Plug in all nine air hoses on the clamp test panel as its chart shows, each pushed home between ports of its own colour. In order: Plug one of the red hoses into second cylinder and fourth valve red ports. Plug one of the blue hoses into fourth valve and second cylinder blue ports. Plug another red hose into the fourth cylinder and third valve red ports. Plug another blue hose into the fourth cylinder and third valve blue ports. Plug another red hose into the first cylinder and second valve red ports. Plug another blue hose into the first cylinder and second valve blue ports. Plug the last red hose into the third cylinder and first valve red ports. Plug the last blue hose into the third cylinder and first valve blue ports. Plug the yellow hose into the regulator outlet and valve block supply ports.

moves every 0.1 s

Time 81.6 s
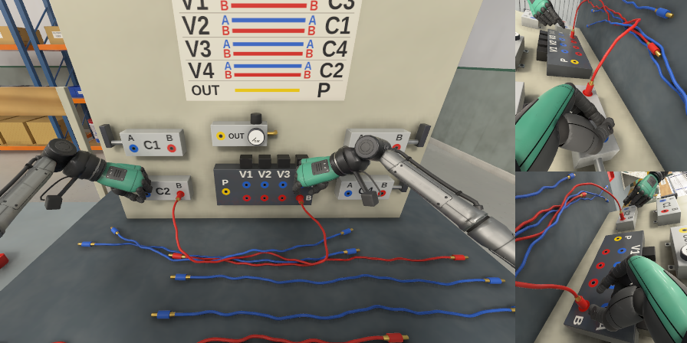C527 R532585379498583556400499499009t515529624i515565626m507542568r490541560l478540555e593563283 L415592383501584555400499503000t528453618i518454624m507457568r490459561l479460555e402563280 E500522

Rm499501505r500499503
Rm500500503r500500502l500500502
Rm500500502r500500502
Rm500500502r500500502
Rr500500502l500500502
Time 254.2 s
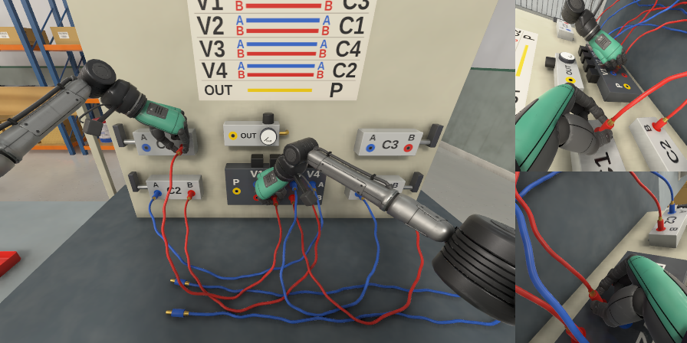C527 R512596384526579555406533497000t515536624i517559625m507545562r490543555l478542551e571556295 L448554384501586550400500501001t516464624i517441626m506455563r490457555l478458550e407542288 E500522

L500501505t504469485i505531484
Lt504466482i507533482
Lt505464481i507535480
hold
Li507536480
Rt503533484i506467482 Lt504466483i507534481
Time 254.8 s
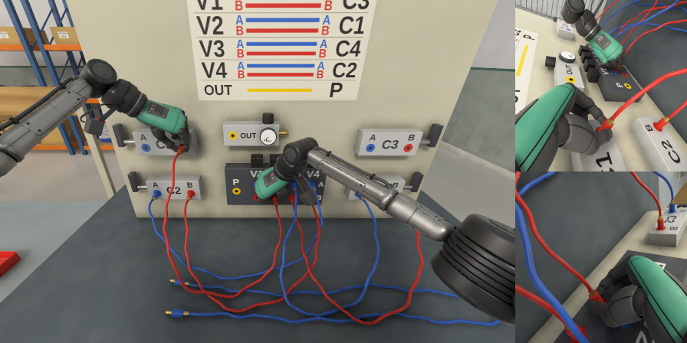C527 R511596384526579555406533496000t515536624i517559625m507545562r490543555l478542551e570556295 L448554384501586550400500501000t516463624i516441626m506455563r490457555l478458550e408542289 E500522

R501501503t501517494i502483493 L499501502t502483493i503518493
R501501501t500499500i501500500 L499501501t500501500i500499500
Ri500501500
Rt500499500i500501500 Lt500501500i499499500
R500500501t500498500i500501500 Lt500502500i499499500
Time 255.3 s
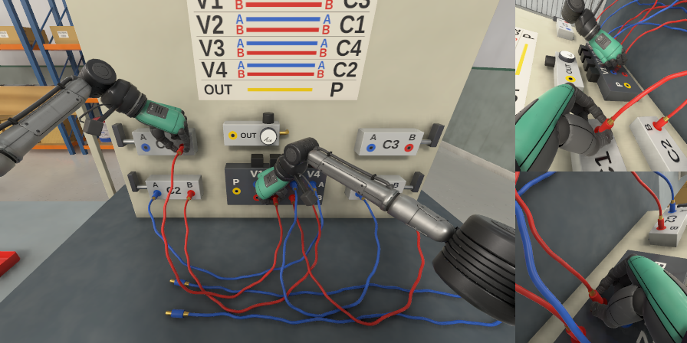C527 R512596384526579555406533497004t515534624i516562625m507545562r490543555l478542551e571556295 L448555384500586550400500501004t516466624i516438626m506455563r490457555l478458550e407542288 E500522

Rt500497500i500502500 Lt500503500i500498500
R500501497t500494500i500505500m500500502r500499502l500499501 L500501497501500500500t500506500i500495499m500500502r500501502l500501501
R500501491501501500500i499505500m500498507r500498506l501498505 L501502491503500501500t499505500m500501507r500502506l501502505
R500502486502502500500t500497500i499502500m500499509r500498504l500498504 L501502487504499501500t499503500i499499500m500501505r500502504l501503505
R499502485i499499500m500499507r500498506l501498506 L502502485505499500500m500501507r500501507l501502506
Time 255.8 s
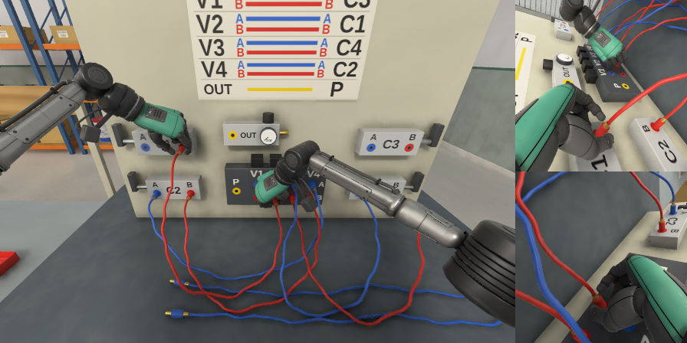C527 R512596380526578556406533498011t515528624i516567625m507543568r490541560l478540554e574558293 L448555381499585553400499500011t515471624i515433625m506456568r490459560l479460554e403544285 E500522

R499501489501501500500m500500502r500499505 L502502489m500500505l500500503
R500500495m499500502l501500504 L501502495m500500505r500501504l500500503
Rm499500502l500500502 Lr500500502
Rr500500502 L500500500500500500500m500500502
R500500500m500501502 Lr500500501l500500501
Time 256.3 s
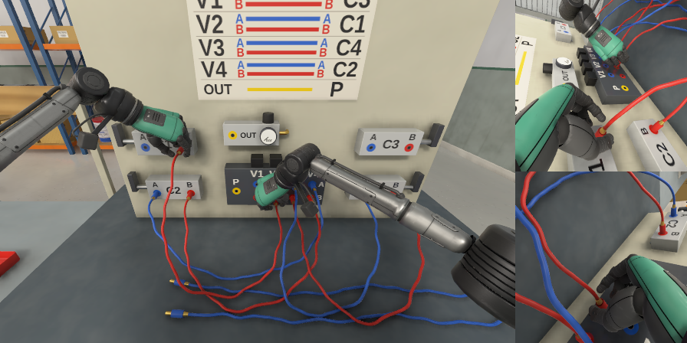C527 R512597378527578557406533499011t515528624i515565626m506543573r490540565l479539559e577559292 L448556378499583556400499500011t515472624i515435626m506457574r490460565l478461559e399547282 E500522

Ri500499500 Li500502500
Rt500505500i500495500 Lt500495500i501507500
R500498501 L500498500
Rt500505500i500494500 L501498501i501507500
R500498500t500504500i500494500 Lt500496500i501507500
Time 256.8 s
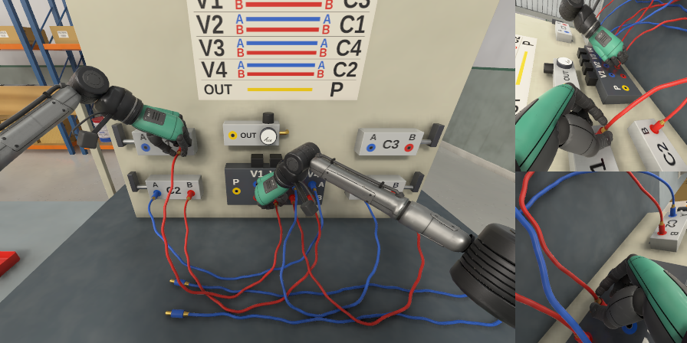C527 R512596378527578557406533499003t515533624i516559626m506544574r490540566l479539559e576558292 L448555378499583556400499500002t515467624i516443626m506457574r490460566l478461559e400546282 E500522

Rt500504500i501494500 Lt500496500i501507500
Rt500504500i501494500 Lt500496500i501506499
R500499500t500504500i500497500 L500499500t500493497i501511496
R500499501t500502500i500496499 L500498501t502477491i504525489m500500497r500500498l501500498
R500500504t502518494i504480492m500500498r500500498l500500499 L500499503t504464483i507536479r500500497
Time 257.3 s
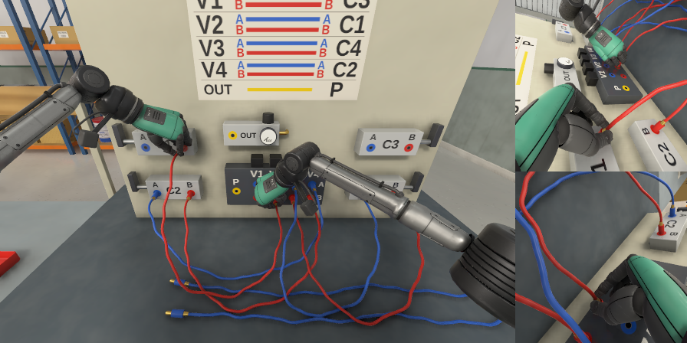C527 R511596378527578557406533499000t515536625i516556627m506544574r490540566l479539559e576558293 L449555378499583556400499500000t515466624i517449626m506457574r490460566l478461559e400546283 E500522

R501501508t504531486i507467484m500500497r500500497l501500497 L499501506t504461481i508537477m500500497l501499497
R502501511t505538480i508461477m500500497 L499502510t504462481m500500497r500500497
R504502513m500500497r500500497l501501497 L498503514m500500497r500500497l501500498
R504503517m500500497r500500497l501501497 L498504516m500500497l500500498
R505505519i508462477m500500497 L498506518m500500497r500500497l500500498
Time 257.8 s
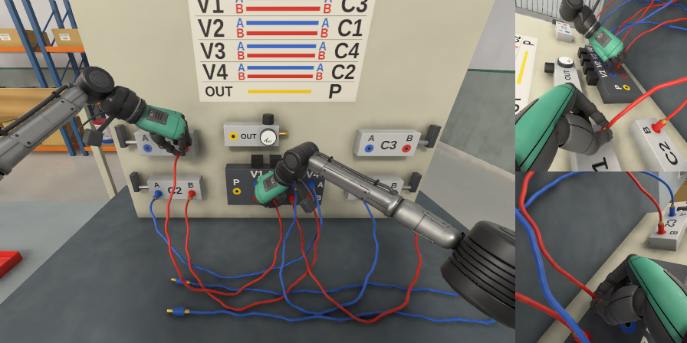C527 R511596382526579556405533499000t516538625i517554626m506544569r490540561l479540555e573558296 L448555382500583556400499500000t516464624i517448626m506457568r490460561l479460555e403546287 E500522

R505505519m500500497r500500497l500500498 L498506518
Rm500500497l500500498 Li508539476m500500497r500499497l500499498
Rm500500497r500501497l500500498 L498507517
Lm500500497r500499498l500499498
Rm500500497l500501499
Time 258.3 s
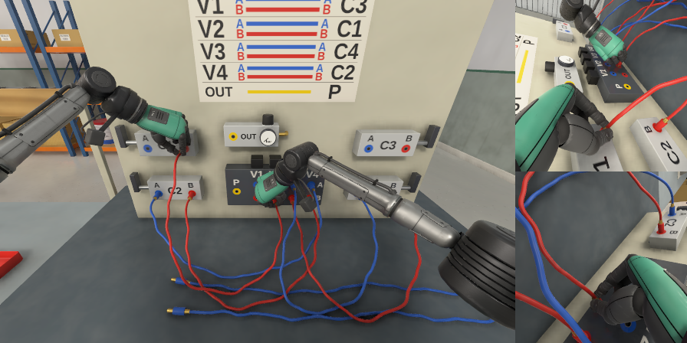C527 R511596382526579556405533499000t516538624i517554626m506544565r491541558l479540552e573558296 L448555383500583556400499500000t517464624i517448626m506456564r490459557l478459552e404546288 E500522

R504505519m500501498r499501499 L498508516
R504506519 L498509517m500499499r499499499l500499499
L498509518
R503506520r500501499l500501499 L498508518
R503505520
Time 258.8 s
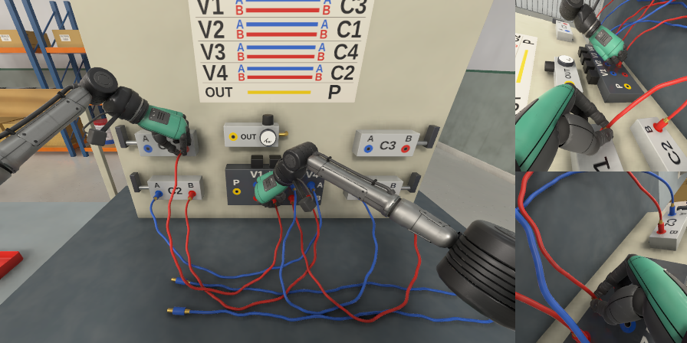C527 R511596383527579556405533499000t516538624i517554626m506545563r490542557l478541551e572558297 L449555384500583556400499501000t517464624i517448626m506456563r490458556l478458551e405546289 E500522

R504504519 L497507517
R506505519 L496507517
L495508517
R506506518
R505506518 L496509517
L497509517
